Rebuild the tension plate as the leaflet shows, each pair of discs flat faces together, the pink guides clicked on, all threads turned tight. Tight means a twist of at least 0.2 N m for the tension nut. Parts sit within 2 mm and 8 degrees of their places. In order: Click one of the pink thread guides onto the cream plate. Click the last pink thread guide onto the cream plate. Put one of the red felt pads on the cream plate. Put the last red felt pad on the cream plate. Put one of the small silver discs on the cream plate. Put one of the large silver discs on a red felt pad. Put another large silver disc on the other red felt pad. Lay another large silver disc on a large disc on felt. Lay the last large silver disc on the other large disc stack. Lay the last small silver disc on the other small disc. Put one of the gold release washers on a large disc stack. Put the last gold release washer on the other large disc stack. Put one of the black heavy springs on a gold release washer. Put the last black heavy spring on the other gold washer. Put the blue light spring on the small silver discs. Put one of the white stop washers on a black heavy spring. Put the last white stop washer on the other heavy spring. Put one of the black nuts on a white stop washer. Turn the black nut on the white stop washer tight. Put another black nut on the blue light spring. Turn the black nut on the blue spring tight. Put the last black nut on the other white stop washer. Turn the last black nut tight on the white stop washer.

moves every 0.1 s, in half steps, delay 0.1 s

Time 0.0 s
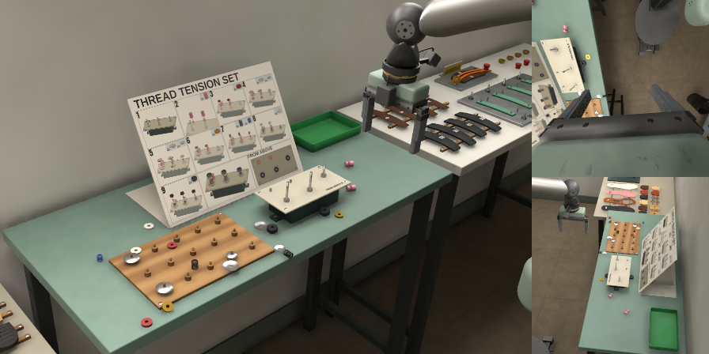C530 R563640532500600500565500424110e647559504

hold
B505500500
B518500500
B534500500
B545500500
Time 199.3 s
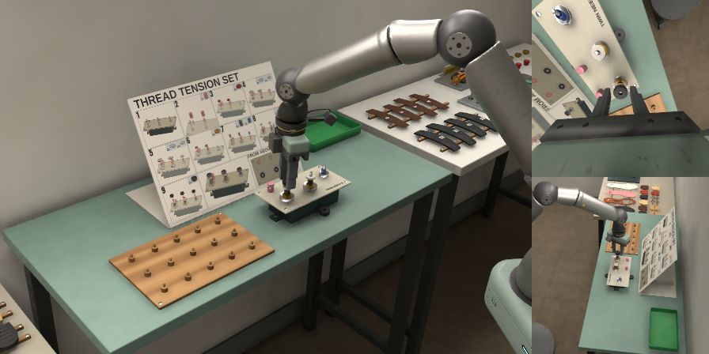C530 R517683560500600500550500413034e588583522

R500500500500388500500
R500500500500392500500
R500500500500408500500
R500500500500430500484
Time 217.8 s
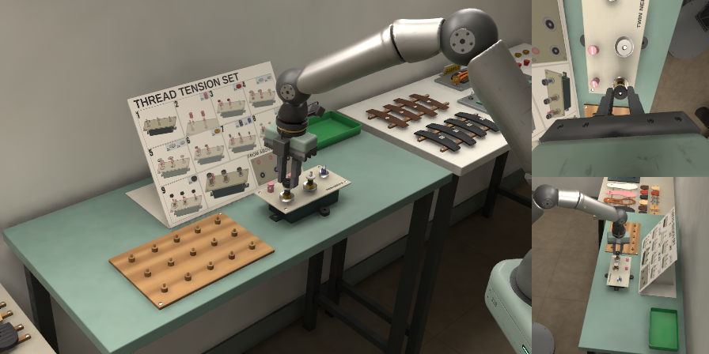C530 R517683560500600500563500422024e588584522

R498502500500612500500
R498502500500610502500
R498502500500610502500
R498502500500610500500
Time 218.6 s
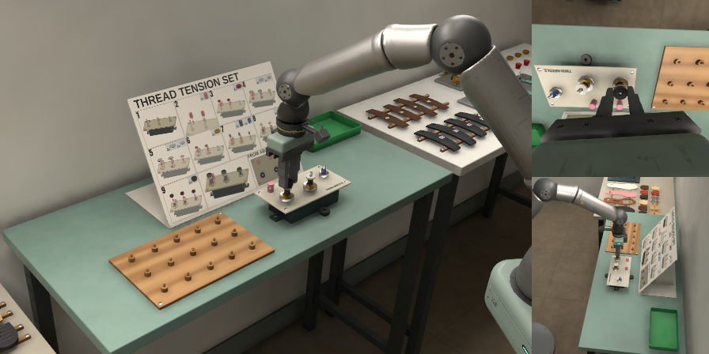C530 R517683560500600500423500436024e582584512

R498502500500514500500
hold
hold
R498502500500516502500
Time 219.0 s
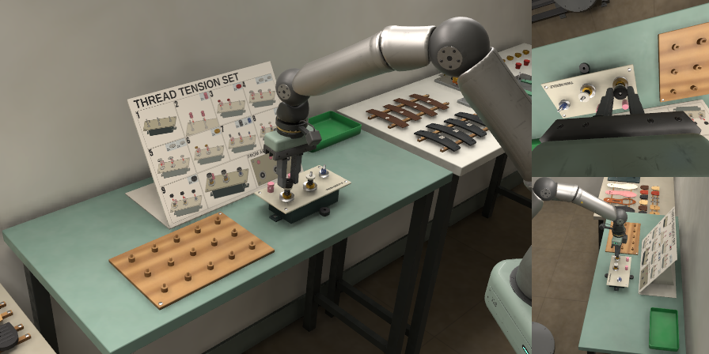C530 R517683560500600500417500445024e581584511

R498502500500530502500
R498502500500542500500
R498502500500550500500
R498502500500554500500
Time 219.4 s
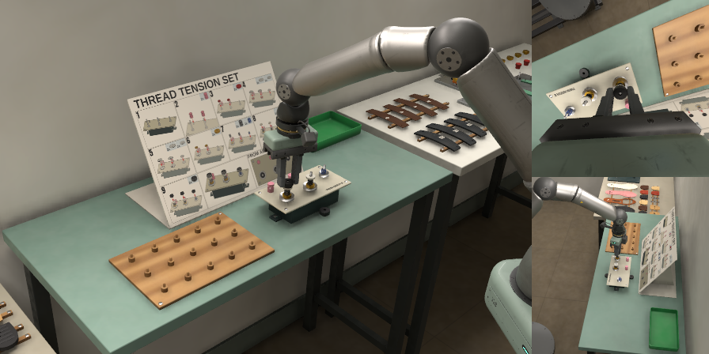C530 R517683560500600500408500461024e581584510

R500502500500556500500
R500502500500554500500
R500502498500554500500
R498500500500556500500
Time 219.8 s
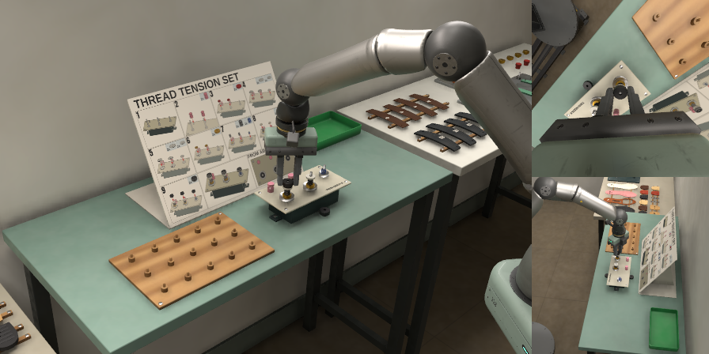C530 R517683560500600500400500504025e578585507

R498500500500556500500
R498500500500554502500
R498500498500552502500
R498500498500552500500
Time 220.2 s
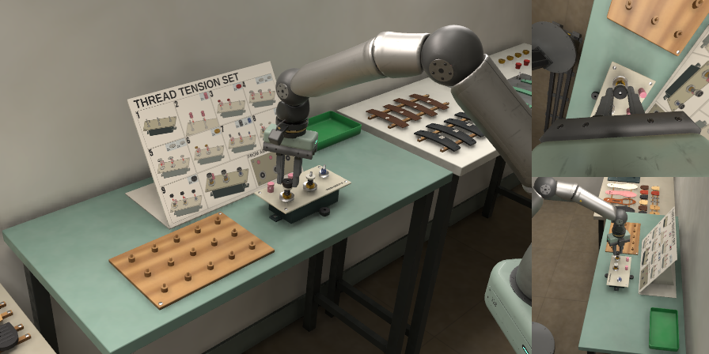C530 R517683560500600500408500539025e577586505

R498500500500554500500
R498500500500554500500
R498500500500554500500
R498502500500554500500
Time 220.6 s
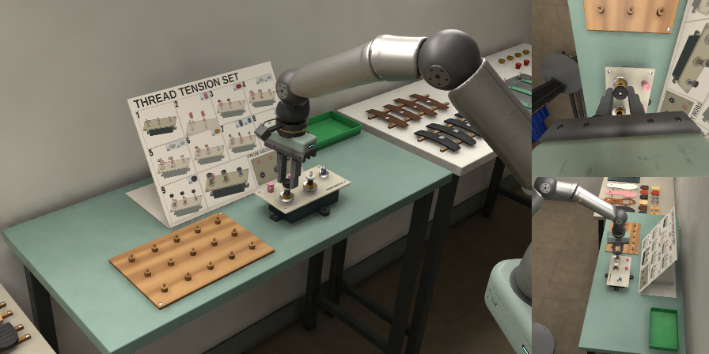C530 R517683560500600500433501574025e574588501

R500502502502552500500
R500502502502554500500
R500502500500552502500
R500500500500532502500
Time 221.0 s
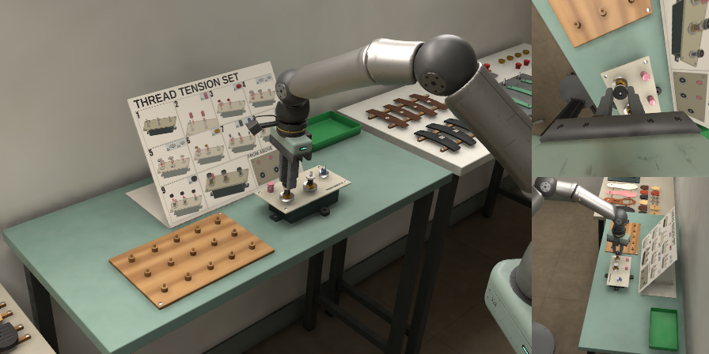C530 R517683560500600500467500594025e573589499

R500500500500512500500
hold
hold
R500500500500510500500
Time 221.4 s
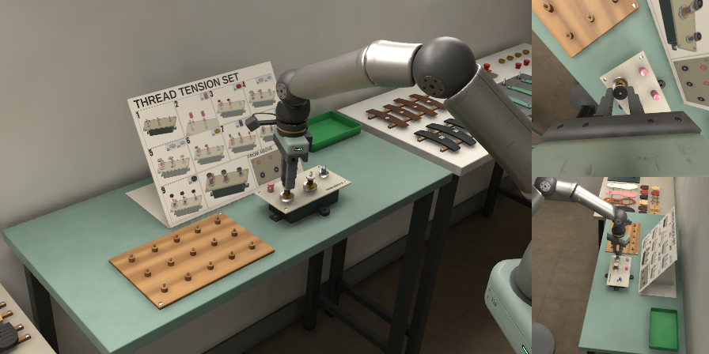C530 R517683560500600500476500597025e573589498

R500500500500522500500
R500500500500532500500
R500500500500538500500
R500500500500542500500
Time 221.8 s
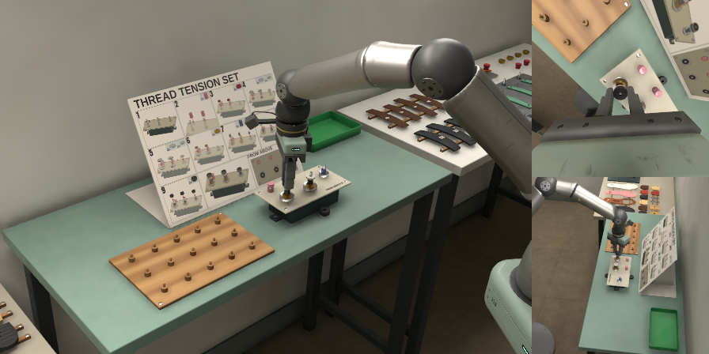C530 R517683560500600500493500600025e571590497

R500500500500494500500
hold
hold
hold
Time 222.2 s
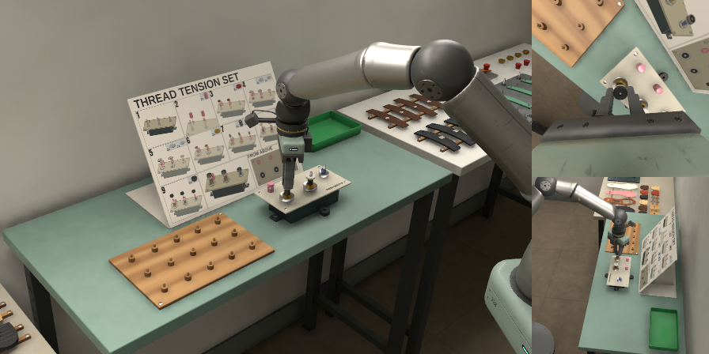C530 R517683560500600500494500600024e572590497

hold
R500500500500508500500
R500500500500518500500
R500500500500530500500
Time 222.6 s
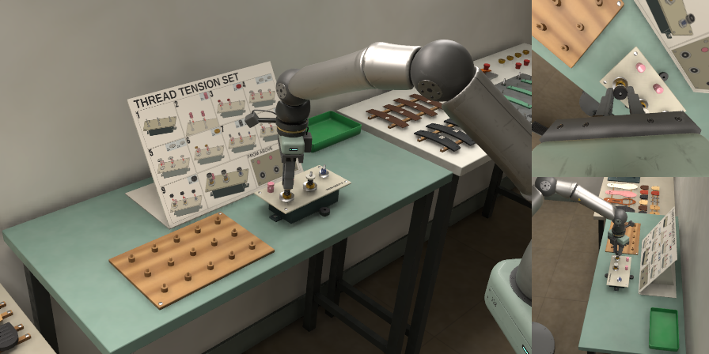C530 R517683560500600500499500600025e571590497

R500500500500492500500
hold
hold
hold
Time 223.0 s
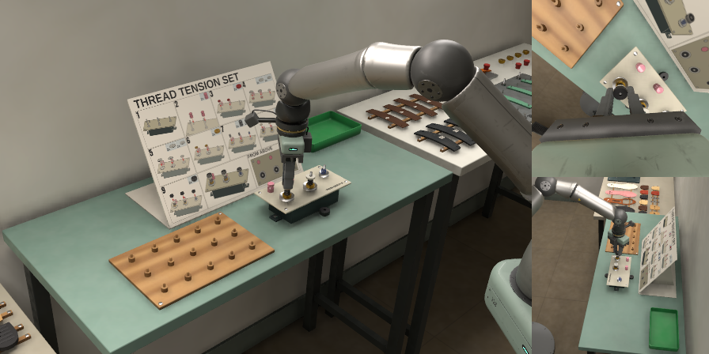C530 R517683560500600500496500600024e571590497

hold
R500500500500472500510
R500500500500442500500
R500500500500420500500
R500500500500402500500
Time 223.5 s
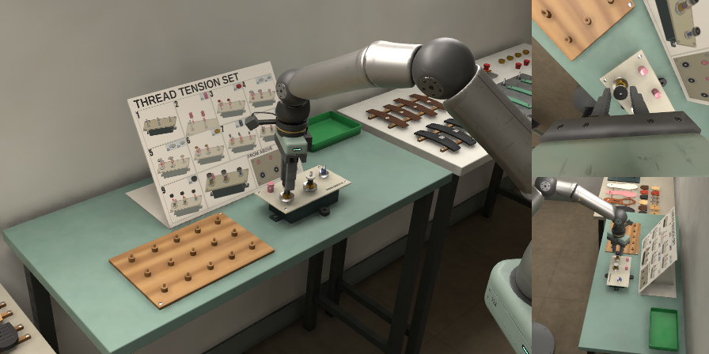C530 R517684560500600500467500595034e573588500

R500500500500394500500
R500500500500394500500
R500498500500394500500
R500500500500396500500
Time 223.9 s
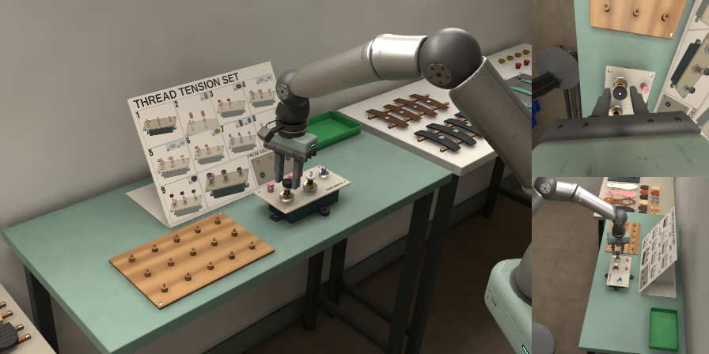C530 R517684560500600500410500543034e577586505

R500500500500396500500
R500500500500398500500
R500500500500412500500
R500500500500432500482
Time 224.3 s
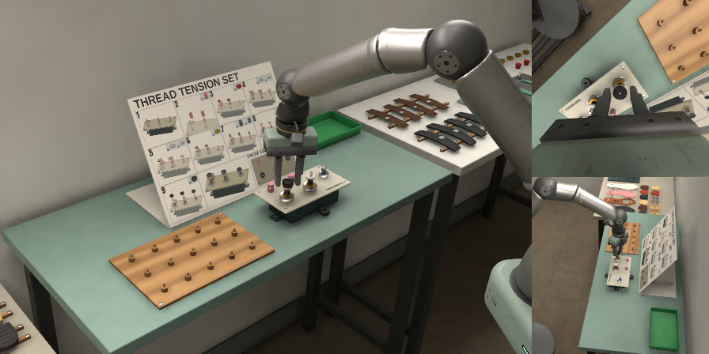C530 R517683560500600500406500467034e581584510

R500500500500462500500
hold
hold
hold
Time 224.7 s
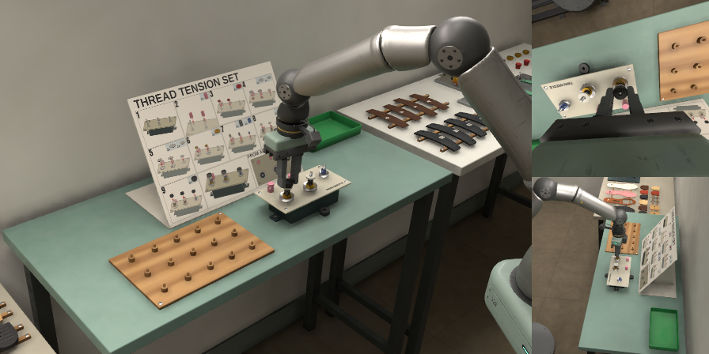C530 R517683560500600500416500446024e581584511

hold
R500500500500512500500
R500500500500528500500
R500500500500542500500
R500500500500490500500
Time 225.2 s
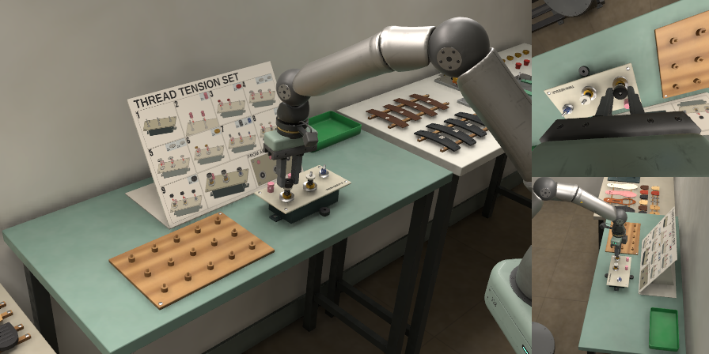C530 R517683560500600500408500461025e581584510

hold
hold
hold
hold
R500500500500510500500
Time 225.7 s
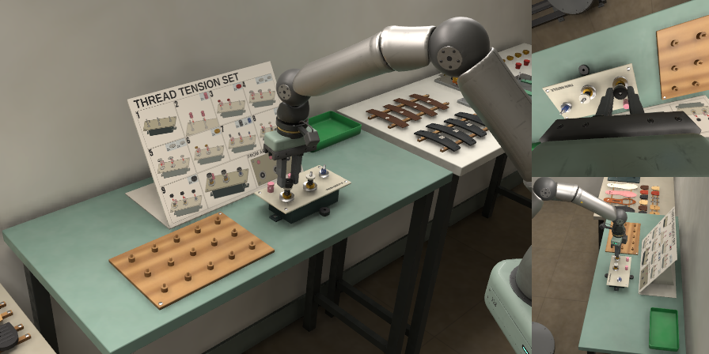C530 R517683560500600500414500450025e581584511

R500500500500522500500
R500500500500534500500
R500500500500540500500
R500500500500534500500
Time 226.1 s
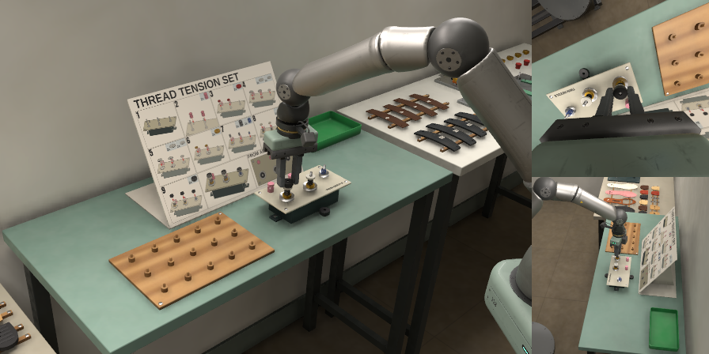C530 R517683560500600500408500462025e581584510

R500500500500524500500
R500500500500518500500
R500500500500514500500
R500500500500514500500
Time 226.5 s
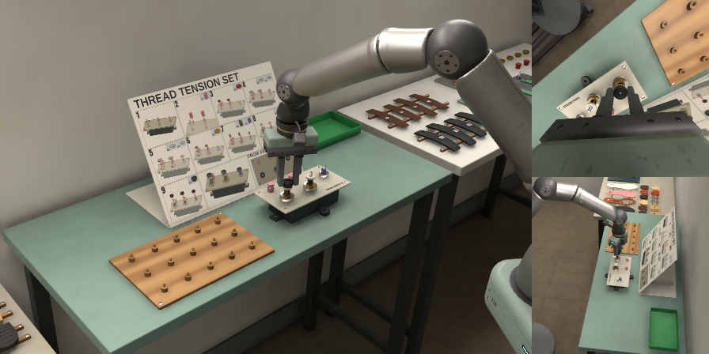C530 R517683560500600500402500482025e580585509

R500500500500518500500
R500500500500528500500
R500500500500536500500
R500500500500528500500
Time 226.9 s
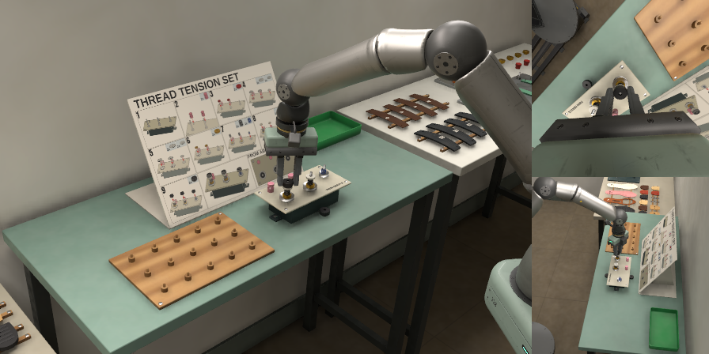C530 R517683560500600500400500498025e579585507

R500500500500486500500
hold
hold
hold
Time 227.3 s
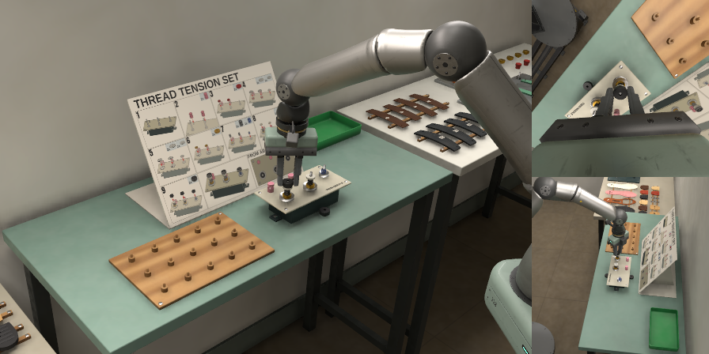C530 R517683560500600500400500495024e579585508

hold
R500500500500510500500
R500500500500522500500
R500500500500500500500
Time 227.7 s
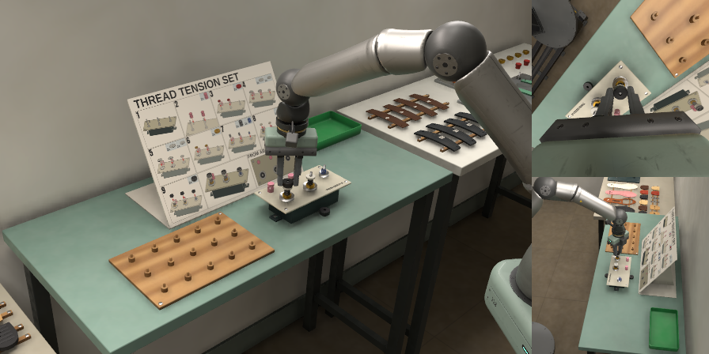C530 R517683560500600500400500502025e579585507

hold
hold
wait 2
R500500500500502500500
R500500500500514500500
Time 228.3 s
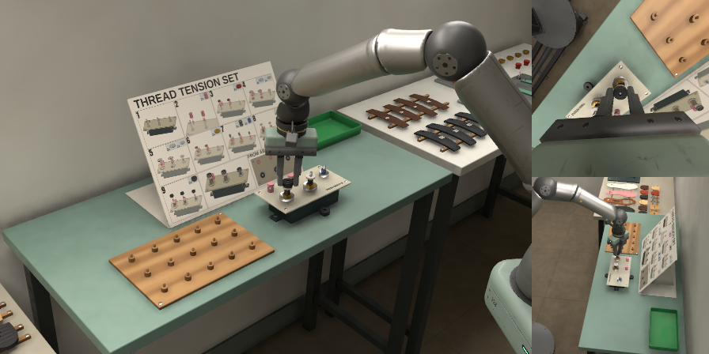C530 R517683560500600500400500498024e579585508

R500500500500528500500
R500500500500544500500
R500500500500554500500
R500500500500558500500
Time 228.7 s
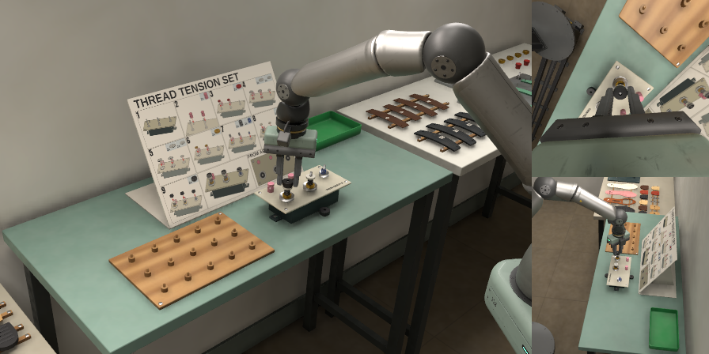C530 R517683560500600500402500521025e578585506

R500500500500556500500
R500500500500546500500
R500500500500538500510
R500500500500524500509
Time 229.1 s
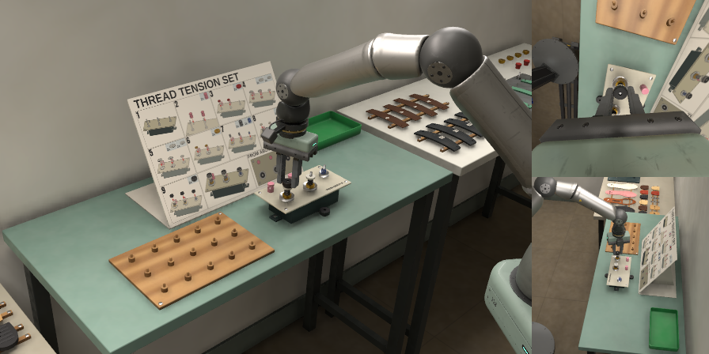C530 R517683560500600500418500557035e576586503

hold
hold
hold
hold
R500484500500498500500
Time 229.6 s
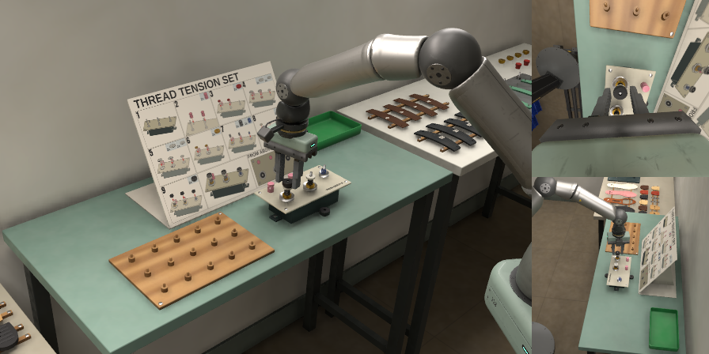C530 R517683560500600500421500561034e576587503

R501468504500494500500
R501472514496484503500
R499486525493470503500
R497502537491456504500
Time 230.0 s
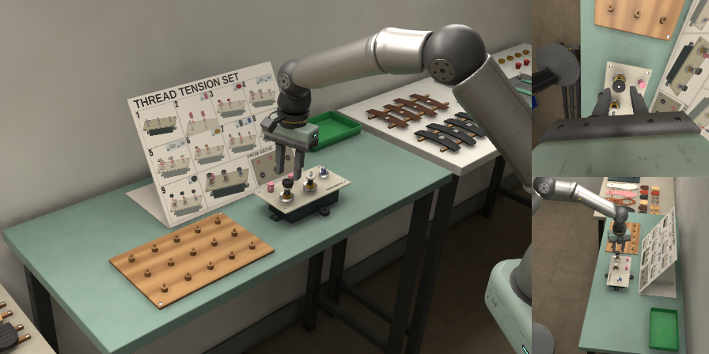C530 R517678563499600497413500550034e578586506

R498516545489446504500
R497522549489440504500
R497522549487440505500
R499522547486440501500
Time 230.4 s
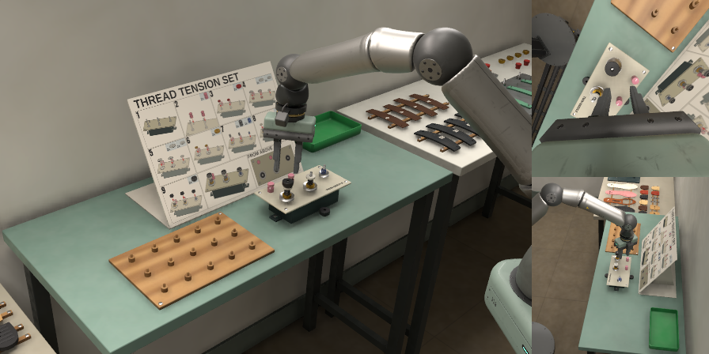C530 R516682573499599488400500508034e577593520

R499522549487440498500
R497522549487440498500
R497522549487442498500
R497522547489442496500
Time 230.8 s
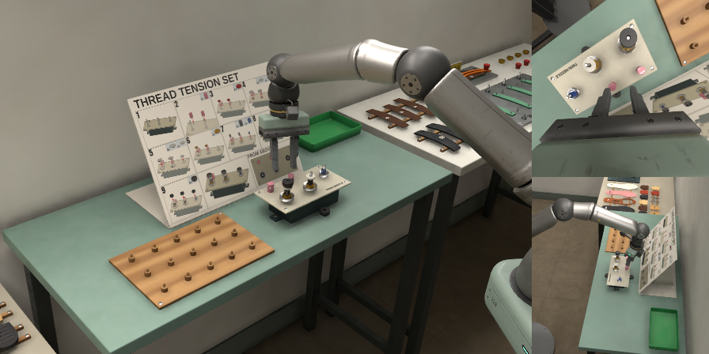C530 R516687584508597479407500463034e573608534

R498520543489446494500
R500522533493458495500
R502522520495474497500
R501514506498488498500
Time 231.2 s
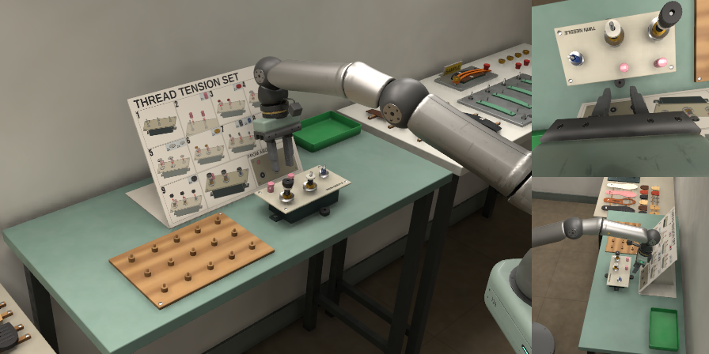C530 R516691591518596478422500437034e571624542

R502514502
R502506498
R500502498
hold
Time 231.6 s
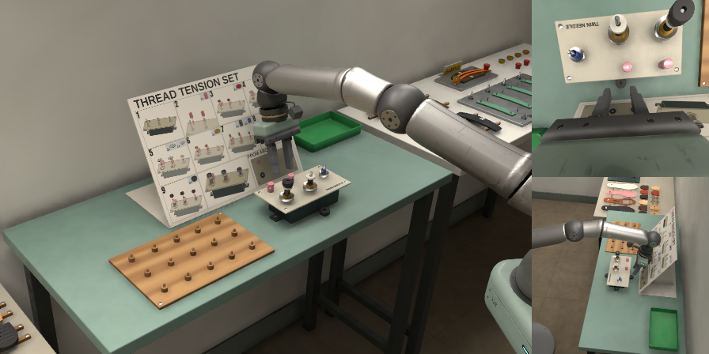C530 R516693592519596478424500435034e570628543

hold
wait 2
R502512498
R505526495
R506536491
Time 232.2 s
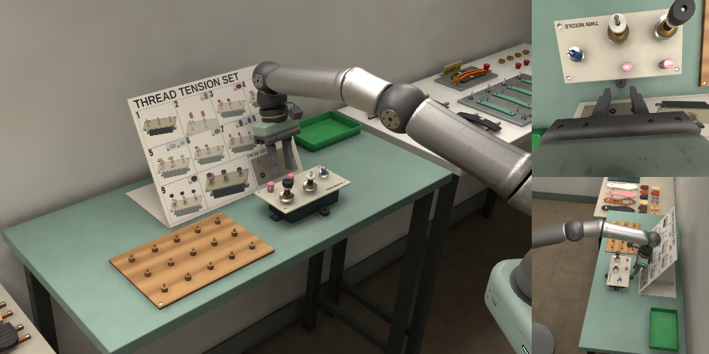C530 R516695591519596478424500435034e570627543

R508538490
R506534491
R505528493
R503520495
